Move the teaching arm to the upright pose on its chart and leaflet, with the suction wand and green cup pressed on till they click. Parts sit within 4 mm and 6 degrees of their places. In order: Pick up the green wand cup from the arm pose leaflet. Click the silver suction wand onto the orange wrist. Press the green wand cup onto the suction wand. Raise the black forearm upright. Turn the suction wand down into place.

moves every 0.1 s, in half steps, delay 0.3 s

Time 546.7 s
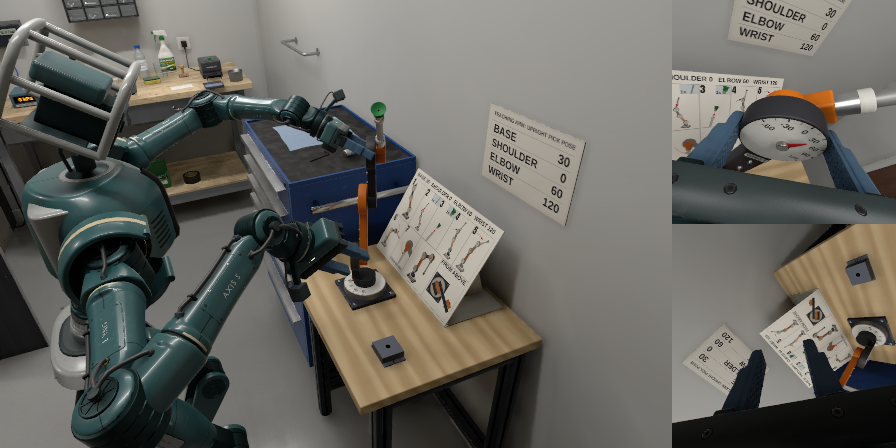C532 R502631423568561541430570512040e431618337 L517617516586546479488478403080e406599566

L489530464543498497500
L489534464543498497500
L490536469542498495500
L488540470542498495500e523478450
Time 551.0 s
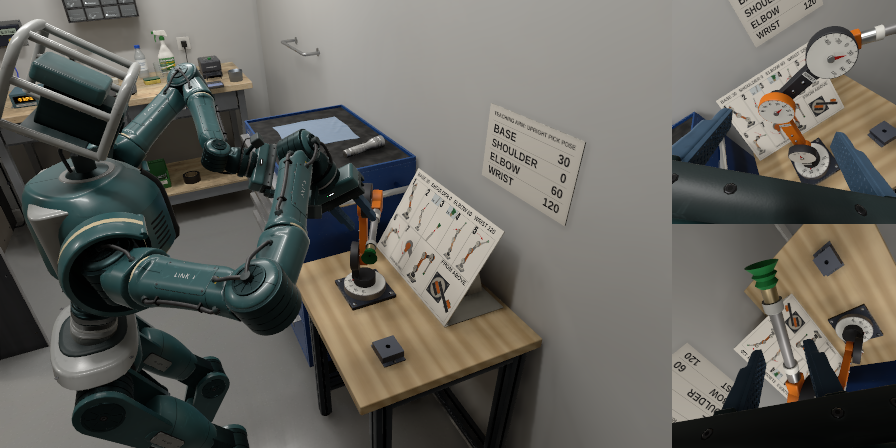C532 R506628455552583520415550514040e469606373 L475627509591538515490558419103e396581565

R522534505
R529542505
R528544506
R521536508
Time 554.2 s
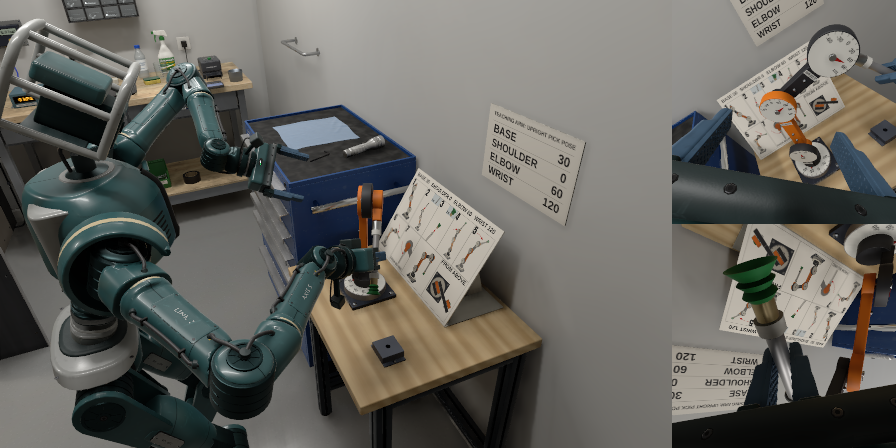C532 R516660470560538570420535550013e460633360 L475627510591538516490558419103e395581566

R502518541535498495500e474598538
R502514541535498495500e464604548
R501512544536498497500e448618563
R502510541533498496500e434618579
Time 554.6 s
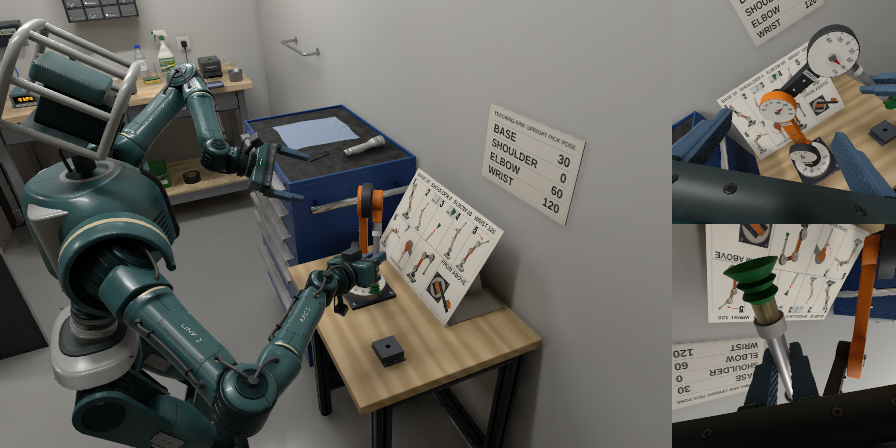C532 R517664477561515578421523557013e457650364 L475627510591538516490558419103e395581566

R501508539531498497500
R501508535527500497500
R500506531522500498500
R500506526516498499500
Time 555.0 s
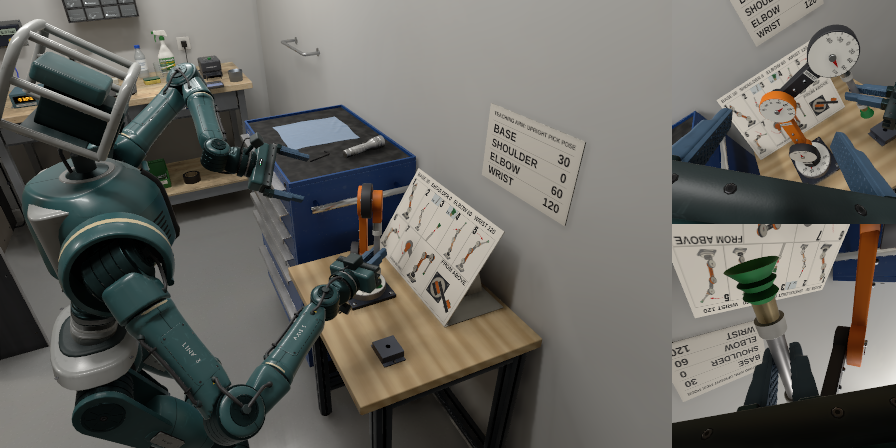C532 R518665485561492579422511561013e446674377 L475627510591538516490558419103e395581566

R499506522512498500500
hold
hold
hold
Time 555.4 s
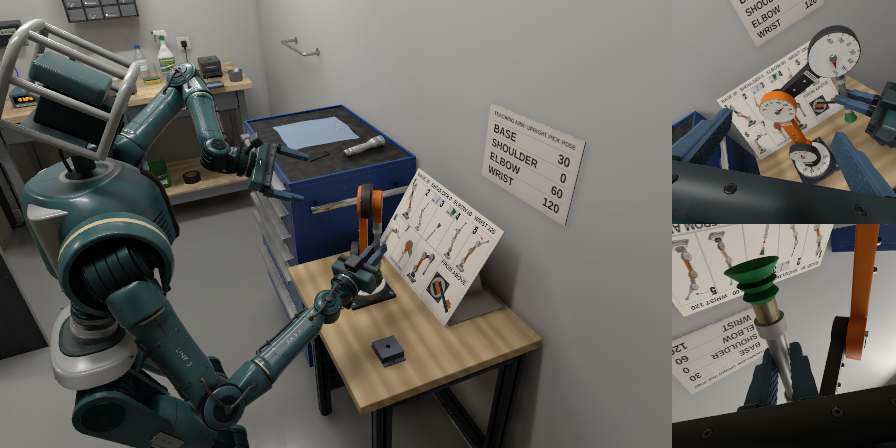C532 R519665490561477576422502563013e433689396 L475627510591538516490558419103e395581566

R499506506501498502500
R501504506
R503502505503498501500
R505500504502498499500
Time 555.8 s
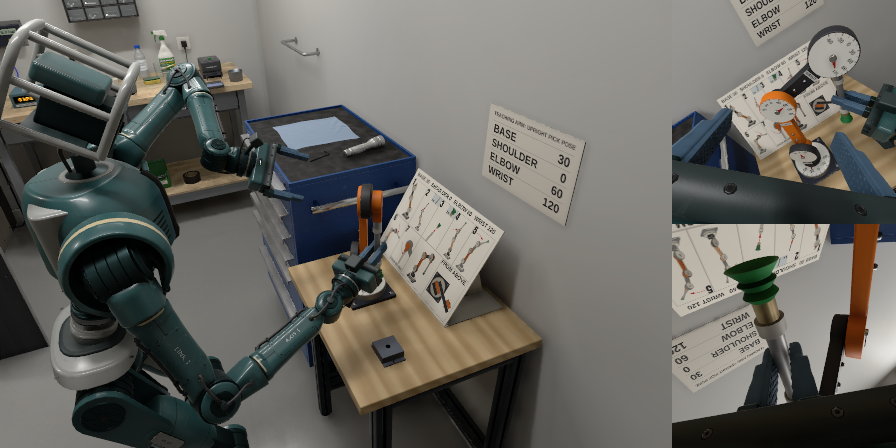C532 R519665491560474575422500563013e431690400 L475627510591538516490558419103e395581565

R505500504
hold
hold
R503500501500500500523
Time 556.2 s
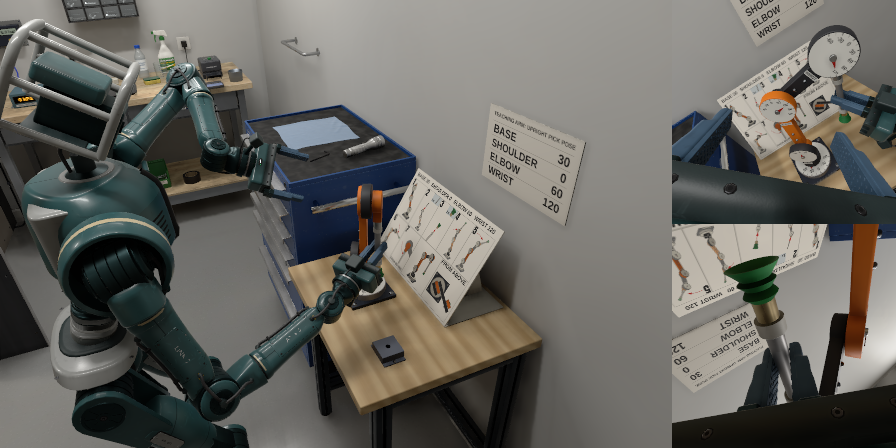C532 R520665492560472575422499562013e430691402 L475627510591538516490558419103e395581566

hold
hold
hold
hold
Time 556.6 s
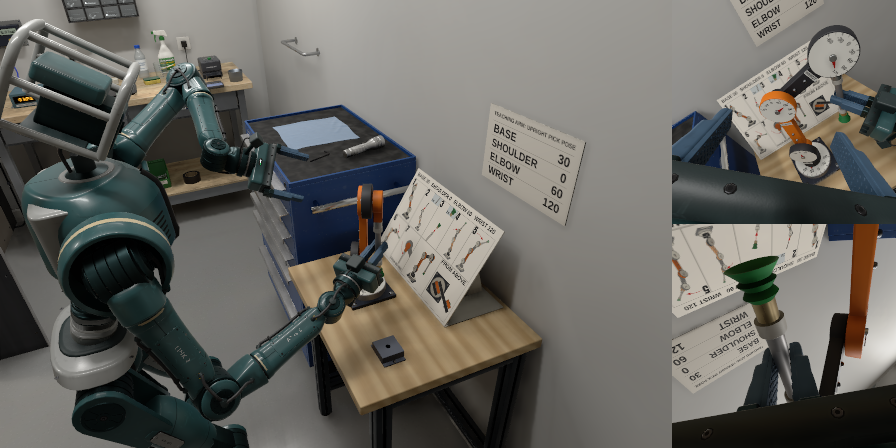C532 R520665492559472575421499562018e430691402 L475627510591538516490558419103e395581566

R492502491
R482506478
R467510459
R456508445500500500512
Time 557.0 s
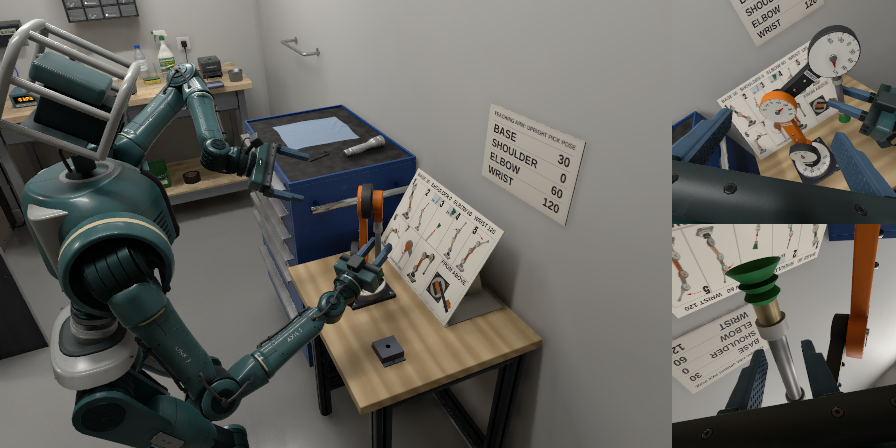C532 R520665492559472575421499562036e430691402 L475627510591538516490558419103e395581566

R446500432
R443490427500500500519
R448480436
R455476448
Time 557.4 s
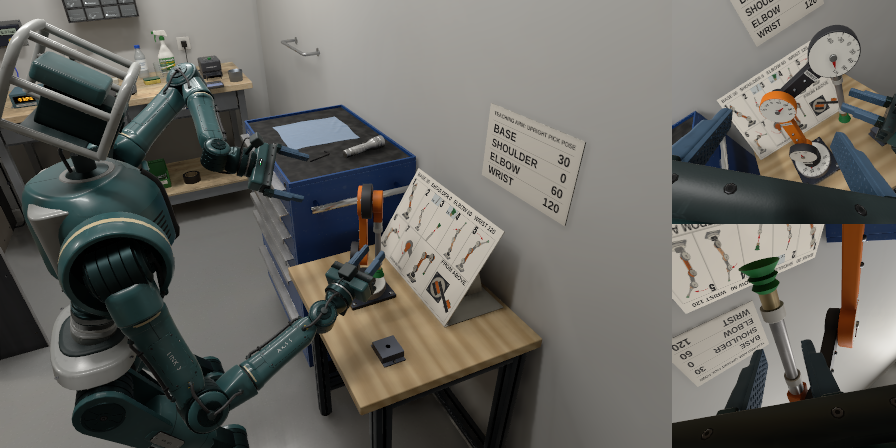C532 R514667484559472575421499562041e424692395 L475627510591538516490558419103e395581566

R466476460502500499500
R475482471
R488490484
hold
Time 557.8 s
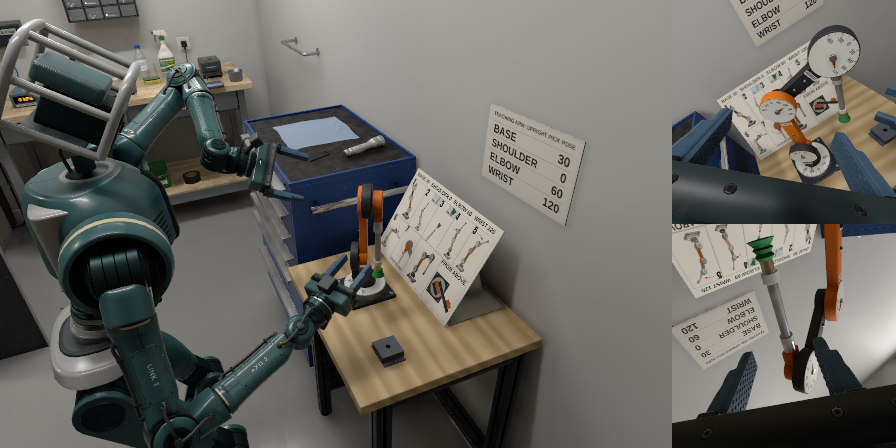C532 R503663471560473576421499562060e415690379 L475627510591538516490558419103e395581566

R500500500
hold
hold
hold
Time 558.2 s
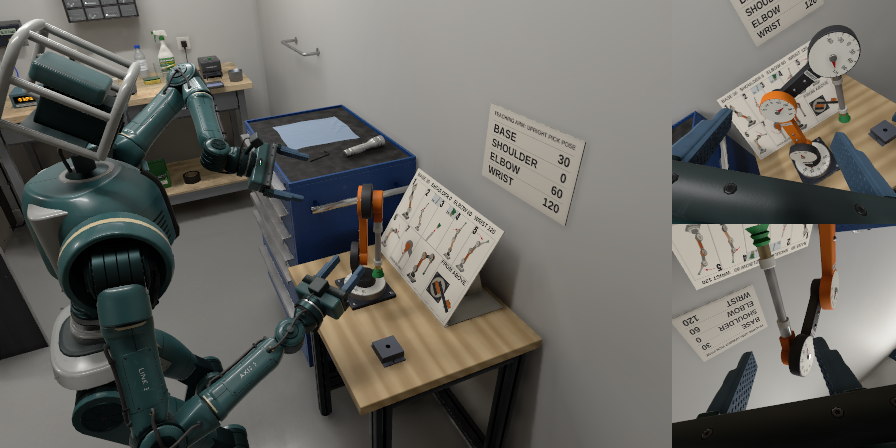C532 R499661467559472575421499562060e411689376 L475627510591538516490558419103e395581566

hold
hold
hold
hold
